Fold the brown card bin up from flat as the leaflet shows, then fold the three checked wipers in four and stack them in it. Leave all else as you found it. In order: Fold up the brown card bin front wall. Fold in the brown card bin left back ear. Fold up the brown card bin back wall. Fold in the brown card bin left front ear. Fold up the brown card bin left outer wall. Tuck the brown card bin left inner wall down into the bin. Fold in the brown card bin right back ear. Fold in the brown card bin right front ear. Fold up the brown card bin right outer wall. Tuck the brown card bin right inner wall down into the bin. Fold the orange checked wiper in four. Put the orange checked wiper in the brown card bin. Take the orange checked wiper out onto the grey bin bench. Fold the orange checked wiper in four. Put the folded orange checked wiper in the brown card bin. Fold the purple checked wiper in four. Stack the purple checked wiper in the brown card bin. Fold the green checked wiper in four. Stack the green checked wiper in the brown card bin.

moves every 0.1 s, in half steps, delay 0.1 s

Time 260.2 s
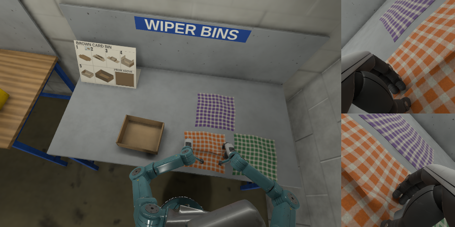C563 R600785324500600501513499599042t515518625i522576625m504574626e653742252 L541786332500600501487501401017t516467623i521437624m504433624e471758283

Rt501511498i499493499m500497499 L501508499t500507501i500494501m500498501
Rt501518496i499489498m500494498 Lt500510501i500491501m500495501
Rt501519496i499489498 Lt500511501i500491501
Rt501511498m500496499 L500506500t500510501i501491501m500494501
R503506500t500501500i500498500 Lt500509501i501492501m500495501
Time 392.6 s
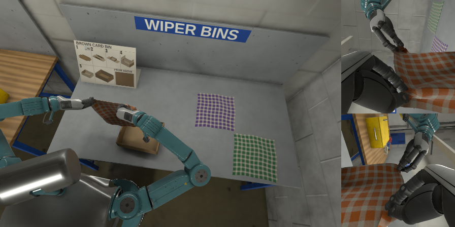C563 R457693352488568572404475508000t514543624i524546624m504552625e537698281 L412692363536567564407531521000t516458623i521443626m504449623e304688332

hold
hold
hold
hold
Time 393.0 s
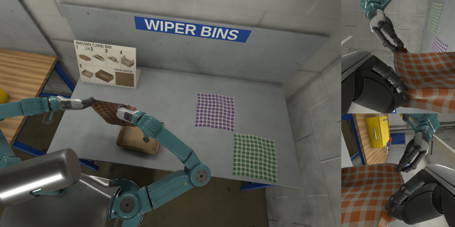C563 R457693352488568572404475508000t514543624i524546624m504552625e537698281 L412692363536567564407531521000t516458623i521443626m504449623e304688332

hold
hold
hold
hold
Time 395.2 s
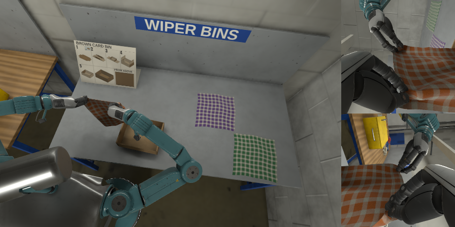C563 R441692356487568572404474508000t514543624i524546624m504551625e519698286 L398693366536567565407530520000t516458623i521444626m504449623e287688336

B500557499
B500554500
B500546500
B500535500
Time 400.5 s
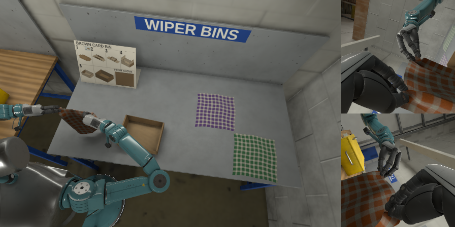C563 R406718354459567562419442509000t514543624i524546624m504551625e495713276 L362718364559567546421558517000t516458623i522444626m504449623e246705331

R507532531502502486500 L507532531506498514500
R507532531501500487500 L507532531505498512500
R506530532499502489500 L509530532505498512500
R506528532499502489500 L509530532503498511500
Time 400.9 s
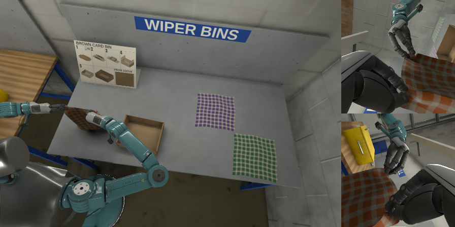C563 R407725361467570563413451509000t514544624i524546624m504551625e493715281 L364725371552570549415549519000t516458623i522444626m504449623e250707335

R506528532499502489500 L506530532503498511500e518496519
R506530532501500487500 L507530534505500510500
R506530532502500489500 L507528534505500510500
R507528534502502489500 L509528532503498511500
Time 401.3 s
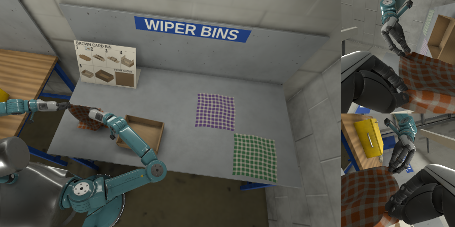C563 R409732369474573564409459510000t514544624i524546624m504551625e491718286 L366732378546572552411542520000t516458623i521444626m504449623e254706339

R507530531499502489500 L507530531503498511500
R507530531499502489500 L507532531503500511500
R507532531501500490500 L507532531503500511500
R506532529500500492500 L507532531503500508500
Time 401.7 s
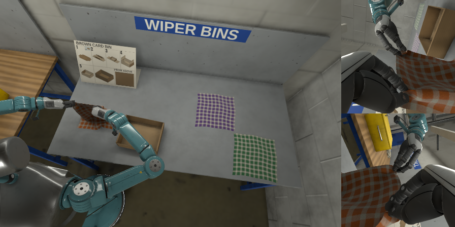C563 R410738376481574564406466511000t514544624i524546624m504551625e488720291 L367738385539575554408534520000t516458623i521444626m504449623e259707343

R506534529500500492500 L507532528503500508500
R506532529500500492500 L507534528500500508500
R504532528500502492500 L507534528500498508500
R504534528500502492500 L507534528503500508500
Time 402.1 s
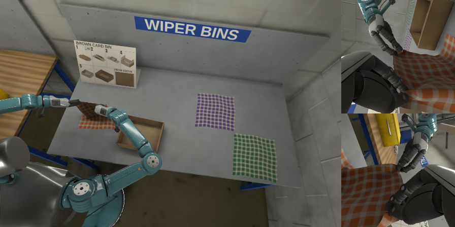C563 R412746382485576564404472511000t514544624i524546624m504551625e485722295 L369746391535576555406528521000t516458623i521444626m504449623e264709347

R506534527500500492500e485502519 L507534528503500508500
R507534528498500490500 L506532529502500507500
R506532529500500492500 L507534528500500508500
R506534529500500492500 L507534528502500510500
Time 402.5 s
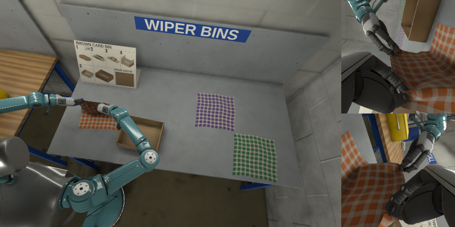C563 R413753388491577563403479511000t514544624i524545624m504551625e482723300 L370753398530577556405522521000t516458623i521444626m504449623e269710349

R506534529500500492500 L507534531503500508500
R506534529500500494500 L506534529502500507500
R507534528500502494500 L507534528
R507534528500502494500 L507534528502498504500
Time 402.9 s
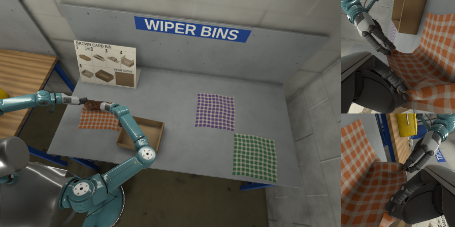C563 R414761395494578562402484511000t514544624i524545624m504551625e477726304 L371761404526578557404516522000t516458623i521444626m504449623e275713352

R504534528500500494500 L506534529503498506500
R506534529500500494500 L506532529503500506500
R506532529500500494500 L507534531500500506500
R506532529500500494500 L507532531500500506500
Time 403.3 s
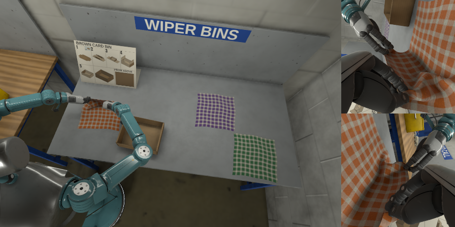C563 R416768401498578562401488511000t513544624i524545624m504551625e472729308 L373768410523578558403512521000t516458623i521444626m504449623e281716353

R507530531 L507530531502500504500
R507530534501500496500 L507530531502500504500
R507528534500500494500 L509528535502500504500
R509526535 L508528536502500504500
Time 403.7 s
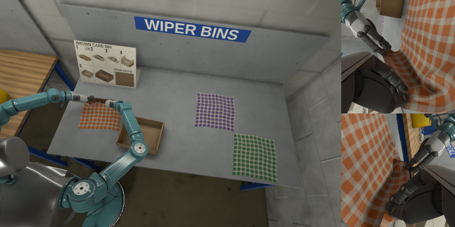C563 R417775408500578562401492511000t513544624i524545624m503551625e465731313 L374775417520579559403509522000t516458623i521444626m504449623e288721354

R509524538500502497500 L508526536502500504500
R509524538500502494500 L509524538502500504500
R509518541 L509520541
R508516539 L508516539
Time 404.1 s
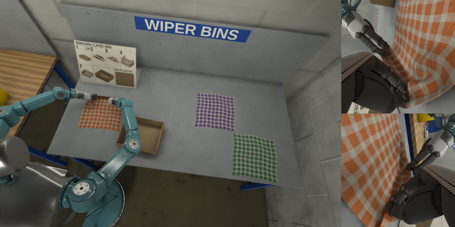C563 R419780416503579561401495511000t513544624i524545624m503551625e456731319 L376780425518579559403506522000t516458623i521444626m504449623e299726354

R507512534 L506510532
R505508524 L505508524
L502504513
R502502504
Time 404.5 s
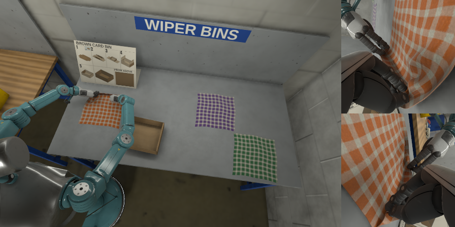C563 R420782422503579561401495511000t513544624i524545624m503551625e447729324 L378783432518579559403506522000t516458623i521444626m504449623e308727354

hold
R500500500 L499500501
hold
hold
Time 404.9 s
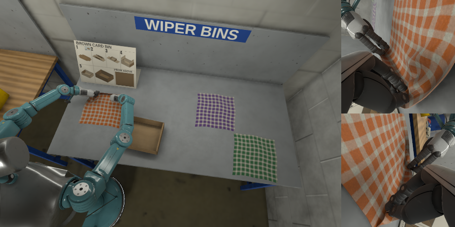C563 R420782422503579562401495511000t513544624i524545624m503551625e447729324 L378783432518579559403506522000t516458623i521444626m504449623e308727354

Rm501493497 Lm501503499
R500500500503502500500t503511496i496493497m501495498 L500500500503498500500t501489496i499511496m501501500
R501500501506502500500t502499499i497503500m501502499 L500500500506498500500t500499499i499503498m500496501
R501500501506502500500t502497501i498506502m500501500 L499502501506500500500t499506501i500499500m500494502
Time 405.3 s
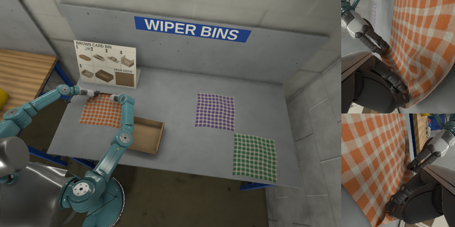C563 R420782423504578563401495512000t513544624i522546624m504552626e448730323 L378782432517578561402505521000t516458623i522444626m504448623e306727354

R503500503507504498500t503490501i500514502m500507500 L499502504506500500500t499510501i500495500m500490502
R503502503507504498500t505495502i500510501m500501500 L499500504506500500500t500508501i500496500m500494501
R503502503508504500500t505490500i500517499m500506499 L499500504507500498500t500509501i500493500m500493501
R503504506511504499500t501498500i500504499m500501500 L498500509510498498500t500502500i500498500m500498500
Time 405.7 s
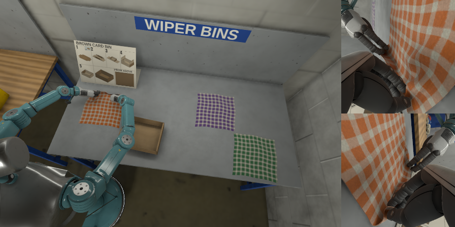C563 R421782423506575566401496514004t515537625i521556626m504557626e450731322 L377782433518575564402505521012t515467624i521440625m504440625e306728354

R508508510514504499500t500494500i500506500m500506500 L496502513511498497500t500506500i500494500m500494500
R511508515518504500500t499498500i500499500m500503500 L495502517513500498500t500501500i500498500m500498500
R514510515520506502500t499493500i500506500m500508500 L495502520514500496500t500507500i500493500m500493500
R513510512524504503500t499498500i500501500m500502500 L495498517513500498500t500502500i500498500m500498500
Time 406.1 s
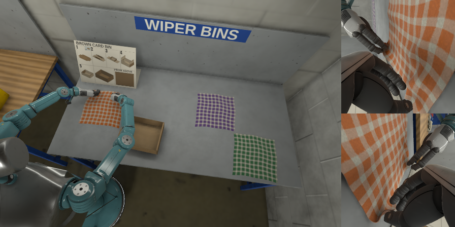C563 R423781426510572569401498517015t516532625i521562625m504562625e449731322 L376782436519569570402505521021t515471624i521435625m504435625e306731353

R507498504523502504500t500494500i500506500m500506500e526524477 L496482510508500500500t500506500i500494500m500494500e482492505
R504482496t500498500i500501500m500501500 L497462503504498498500t500502500i500499500m500499500e468476512
R500462492516500509500t500493500i500507500m500507500 L497452497499496499500t500505500i500495500m500495500e462464512
R497446489509504511500t500493500i500506500m500507500 L495448493494492497500t500504500
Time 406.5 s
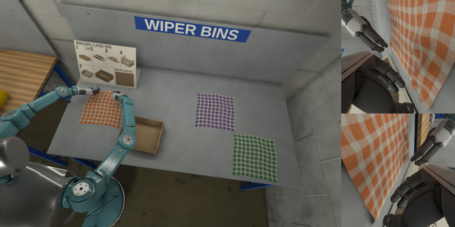C563 R425778427513567573402497520024t515527625i521567625m504567625e455731320 L376777438519565574402505520030t515476624i521431625m504430625e300727354

R498452487498514511500m500506500 L495456490490484496500
R501464487491522513500 L494464489484476494500
R502470486489526515500 L492470488481472491500
R505472483488526516500 L489472485480472490500e479458505
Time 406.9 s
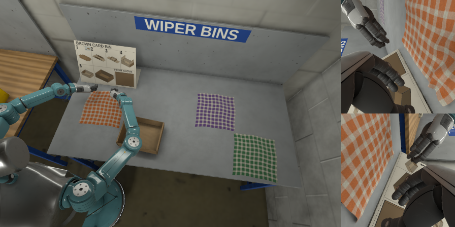C563 R425768424516570569406490532037t515521625i521573625m504573625e463725317 L374768435511570570401509506037t515479624i521427625m504427625e295714357

R505472480487526515500 L488474481480472490500
R504476477485528516500 L488476481481472491500
R506476476485528516500 L485476481481472491500
R507480471487528515500 L482480478481470491500
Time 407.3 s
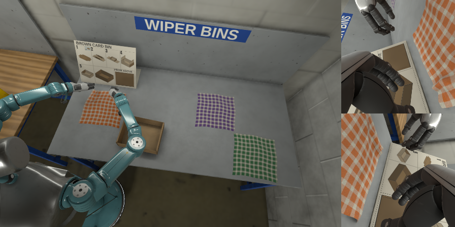C563 R426763419521579558416484551037t515521625i521573625m504573625e468722315 L371763431503579561402516484037t515479624i521427625m504427625e290712357

R507484468487528515500 L480484477481470491500
R508486467485528516500 L479486476483472492500
R510488466485528516500 L477488471483472492500
R511492464487526515500 L474490472483472492500
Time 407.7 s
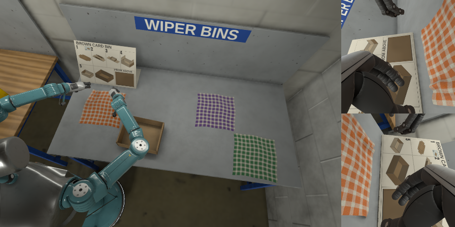C563 R428759412522586545430481569037t515520625i521573625m504573625e472723311 L366759425496586550409518462037t515479624i521427625m504427625e284713355

R510496468488522511500 L479494476485478492500
R507496477490516508500 L485498481488484495500
R502500489496508504500
hold
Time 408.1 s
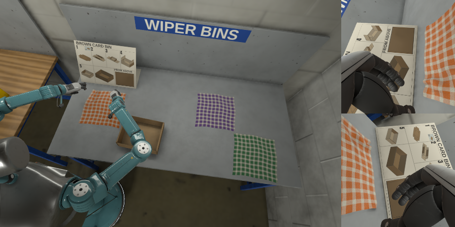C563 R430759405521591536442482580037t515520625i521573625m504573625e474723309 L362758420493591541417517447037t515479624i521427625m504427625e281713354

L500500500
R500500500
L500500500500498500500
R497506497497504503500 L504506496497494497500
R494512497495510506500 L507510490496488496500
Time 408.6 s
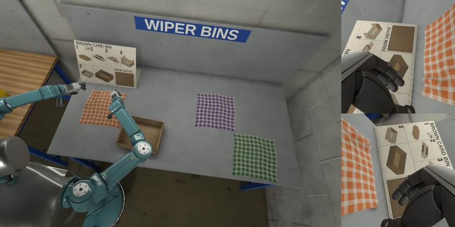C563 R430759405521591535443482580037t515520625i521573625m504573625e474724309 L362759420493591540418517446037t515479624i521427625m504427625e282714354

R489518498493516507500 L511516485491482495500
R487522496492522509500 L513520480488476492500
R486524495491524510500 L514522478488472492500
R487524496491524510500 L513524480488472492500e521514503
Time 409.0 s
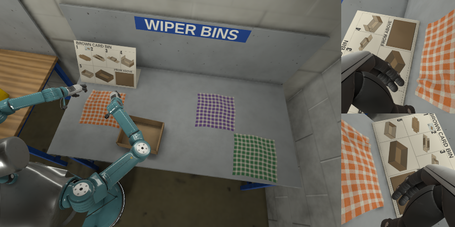C563 R428763404519594527456484588037t515520625i521573625m504573625e470727311 L364762416492594532428517433037t515479624i521427625m504427625e285717354

R489524498492524512500 L513522482488472492500
R490524496492524512500 L511522485490472493500
R490524496491522510500e485508508 L511524485488472492500
R491524498491522510500e483506509 L508524488488472492500
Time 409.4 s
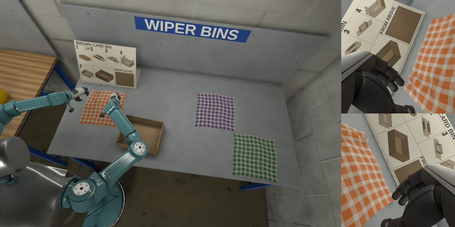C563 R425768403515597518474487596037t515520625i521573625m504573625e467730312 L367768412491597522445514418037t515479624i521427625m504427625e290721355

R493524499492524512500e482510508 L508524488488472492500
R496524499491524513500 L507524490488472492500
R496522499489522512500 L507524493490472491500
R496524499491524510500 L505524494488474492500
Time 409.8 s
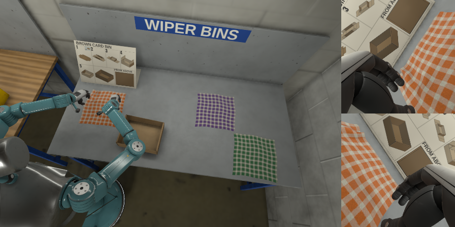C563 R424774402508599509492492599037t515520625i521573625m504573625e463732314 L369773409494599512464509407037t515479624i521427625m504427625e294725354

R497524500492524512500 L504524496488474492500
R500522500492522512500 L501524496490474493500
R500522500493514507500 L499524499491478495500
R500524500497508503500 L500524500494484495500
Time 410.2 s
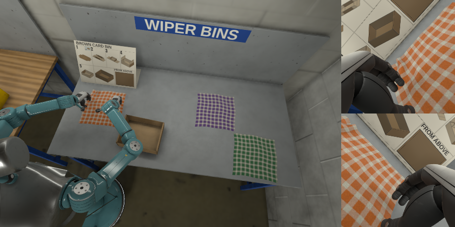C563 R423779402501600502509498600037t515520625i521573625m504573625e459734315 L369778408498600503484502401037t515479624i521427625m504427625e298728354

R500522500 L500526500
R500520500 L500524500500498500500
R500516500 L500518500
R500514500 L500514500
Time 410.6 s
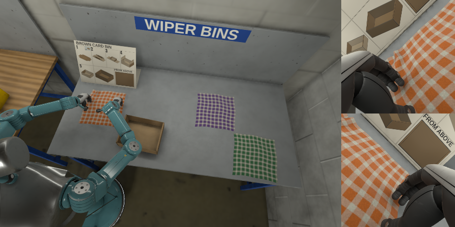C563 R423783402500600501511499599037t515520625i521573625m504573625e458736314 L369783408500600501489501401037t515479624i521427625m504427625e300730353

L500508500
hold
hold
hold
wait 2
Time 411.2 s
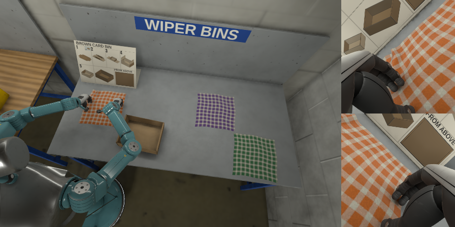C563 R423784402500600501511499599037t515520625i521573625m504573625e458737314 L369785408500600501489501401037t515479624i521427625m504427625e300731352

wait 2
R501500501 L500502500
R501504501 L500504500
R500508500 L500506500
R499508499 L500508500
R500508500 L500508500
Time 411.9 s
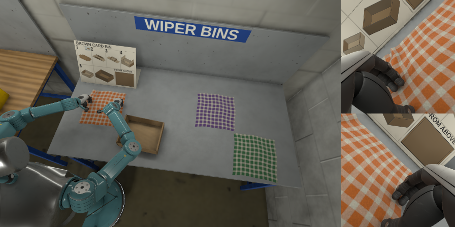C563 R423785402500600501511499599037t515521625i521573625m504573625e458737314 L369785408500600501489501401037t515479624i521427625m504427625e300731352

L500510500
R500510500
hold
Rt501500500 Lt501500500
hold
Rm501500500
hold
Rt502500500 Lm500499500
hold
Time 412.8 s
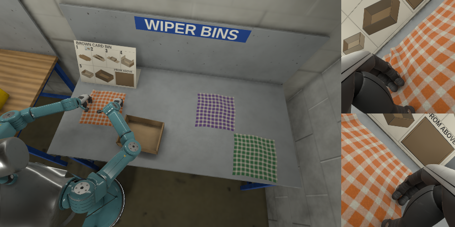C563 R423785402500600501511499599037t515520624i521573625m505573625e458737314 L369786408500600501489501401037t515480624i521427625m504427625e300731352

hold
Rt501503500i500499500m500499500 Lt501497500i500501500m500501500
R500510500497500500500t501510498i500495499m500497499 Lt501490499i500507499m500503500
Rt502517496i499490498m500495498 L500508500497500500500t502482497i499511498m500506499
Rt502521495i499487497m500493498 Lt502479495i499513497m500507498
Rm500494499 L500508500t502483495i499511497m500507498
Rt501509498i500493499m500495500 Li500508498m500506499
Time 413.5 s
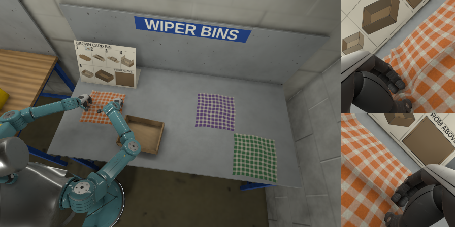C563 R423786402500600500511500599012t516538620i520562623m505567623e457737314 L369786408500600500489500401011t516462621i520438623m504434623e300732352

R501506499t500505499i500495499m500496500 L500506497t500497499
R501508499t500501501i500497500 L500506500t499501501i500502500m500502501
Rt499498502i500500501m500499501 L500508500t499504502i500499501
R501510499t499495502i500501501 Lt499506503i500498502m500499502
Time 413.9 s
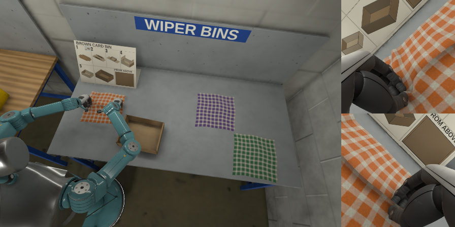C563 R423786402500600501511499599003t517542620i520558623m505562623e457737314 L370786408500600500489500401003t516459620i520443622m504439623e300732352

Rt499494502i500502501 L499510499t499506503i500497502
Rt499494502i501503502m499500502 Lt500506502
Rm499501502 Li501496502
R501512499t499493502i501504502m500502502 Lt500506502i501495502m500497502
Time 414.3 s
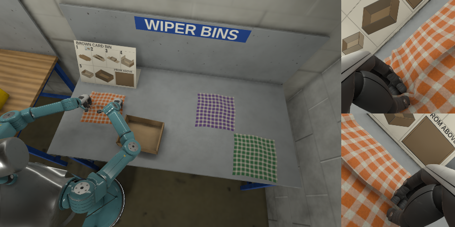C563 R423786402500600501511499599007t516538622i521558624m504561624e457737314 L370786408500600501489501401008t516464622i521442623m504439624e300732352

Rt499493503i500504502 L499510499t499506502m500498502
R501512499t500492503i500505502 Lt499506502i500494502
Rt500497501i500502501m500501501 Lt500503501i500496501m500498501
Rt501506499i500496499m500497500 Lt500495499i500502500m500501500
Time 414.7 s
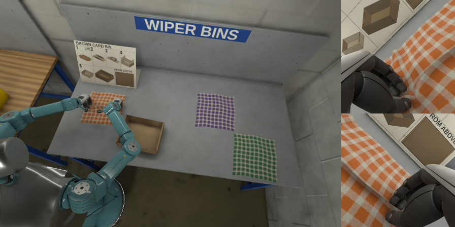C563 R423785402500600501511499599012t515535624i521561625m505562625e457737314 L370786408500600501489501401013t515467624i521440625m504438625e300732352

R501512499t501512496i500492497m500495498 L500510500t501487496i500507498m500503499
Rt501510497i500493498m500496499 Lt502483495i499510497m500504499
R501510499t501512496i499492498m500496499 Lt502485495i499509497m500504499
Rt501511496i499493498 Li499508497m500503499
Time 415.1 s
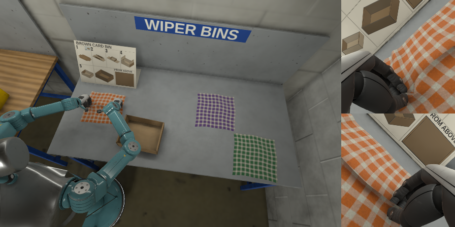C563 R423786402500600500511500599001t516541622i521556624m505558624e457737314 L370786408500600500489500401000t515458621i521444624m504442624e300732352

Rt501513495i499492497m500497499 Lt502489496i500509497m500504499
Rt502514495i500491497m500496499 L499510499
Lt502488495i500510497
Rt502515494i500490496 Lm500504499
